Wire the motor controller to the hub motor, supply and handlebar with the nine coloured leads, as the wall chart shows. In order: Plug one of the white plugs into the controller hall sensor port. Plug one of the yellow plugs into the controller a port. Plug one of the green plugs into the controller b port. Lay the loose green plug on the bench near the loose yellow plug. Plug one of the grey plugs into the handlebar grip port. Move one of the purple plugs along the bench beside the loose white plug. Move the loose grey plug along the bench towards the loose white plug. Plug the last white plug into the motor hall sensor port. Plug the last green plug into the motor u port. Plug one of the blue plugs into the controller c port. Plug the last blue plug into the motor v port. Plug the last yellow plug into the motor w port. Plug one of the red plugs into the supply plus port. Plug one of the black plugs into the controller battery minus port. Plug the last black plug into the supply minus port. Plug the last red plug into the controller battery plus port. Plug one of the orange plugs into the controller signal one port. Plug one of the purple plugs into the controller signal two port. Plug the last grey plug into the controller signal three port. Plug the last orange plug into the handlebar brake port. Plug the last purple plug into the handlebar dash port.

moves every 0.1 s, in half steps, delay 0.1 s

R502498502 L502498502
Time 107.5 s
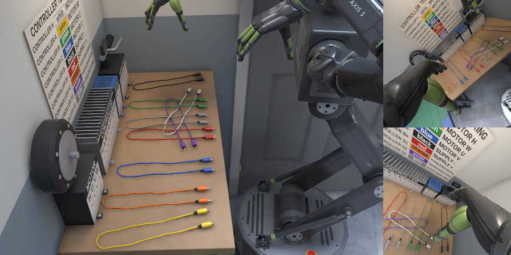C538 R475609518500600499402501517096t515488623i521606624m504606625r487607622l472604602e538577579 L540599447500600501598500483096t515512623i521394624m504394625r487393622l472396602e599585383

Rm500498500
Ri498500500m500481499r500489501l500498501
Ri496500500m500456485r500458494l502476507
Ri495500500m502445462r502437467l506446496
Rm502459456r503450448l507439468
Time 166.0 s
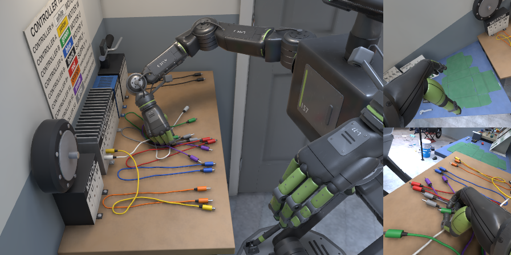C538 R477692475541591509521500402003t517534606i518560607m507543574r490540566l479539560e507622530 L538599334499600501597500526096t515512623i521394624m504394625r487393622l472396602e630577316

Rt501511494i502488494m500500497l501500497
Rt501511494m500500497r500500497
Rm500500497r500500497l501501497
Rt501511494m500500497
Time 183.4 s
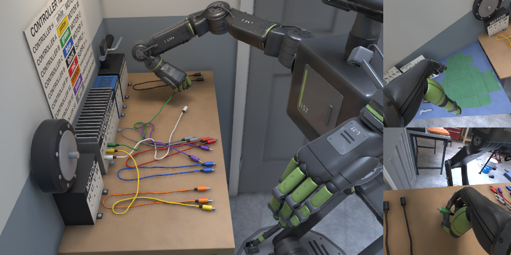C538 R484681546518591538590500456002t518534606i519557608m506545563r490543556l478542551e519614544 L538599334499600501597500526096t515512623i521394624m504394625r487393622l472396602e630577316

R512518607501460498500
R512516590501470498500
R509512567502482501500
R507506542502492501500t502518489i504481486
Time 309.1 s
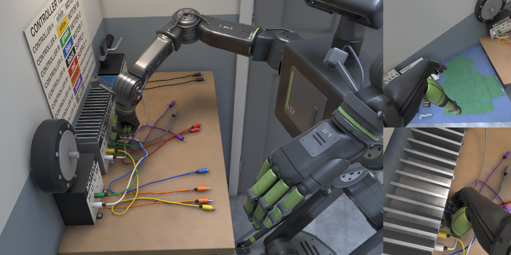C538 R430680460462580454512554584000t515536605i518558608m506545563r490542556l478542551e490609517 L529598333499600501597501526096t515512623i521394624m504394625r487393622l472396602e620578316

R499498502499492504500
R503498502499492504500
R503498502
hold
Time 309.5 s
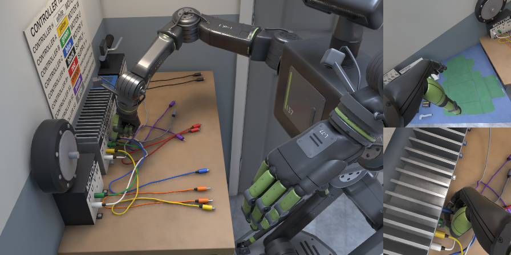C538 R431680460461579452506554584000t516536606i519557608m506545563r490542556l478542551e491609519 L528599333499600501597500526096t515512623i521394624m504394625r487393622l472396602e620578316

R502498501
hold
Rr500501500
Rt503514492i503486491m500500502r500500501l500499501
R503494502t501501499i500500498m500499507r500499506l501498505
R513480509t501492501i499510500m500498508
R527466517502502501500t501491501i499511500m500500505r500499504l501499506
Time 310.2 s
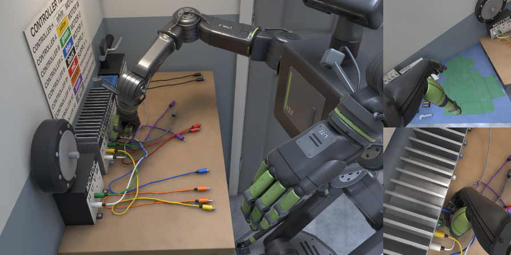C538 R431680460462579452506554584001t517535606i518559608m506544567r490541560l479540554e492608521 L528599333499600501597500526096t515512623i521394624m504394625r487393622l472396602e620578316

R550456513504522501500t500490502i499510500m500500502r500500502
R565458505508544499500t499495500i499504500m500501504r500500502l500499502e500468490
R569468490511558498500r500500502l500500502
R567480479514564498500t500500499i500499500r500500502
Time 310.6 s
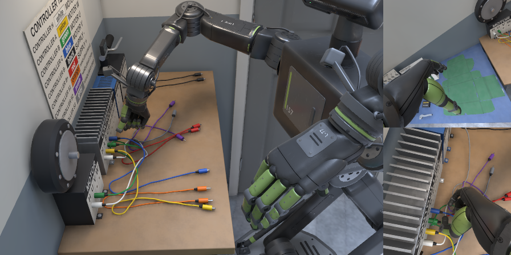C538 R442671463453581465524551583016t517525607i517570607m506543573r490541563l479539559e493602520 L529598333499600501597501526096t515512623i521394624m504394625r487393622l472396602e620578316

R561490472513566495500r500500502
R558494470512568494500
R552498471510566493500
R550498471510566493500
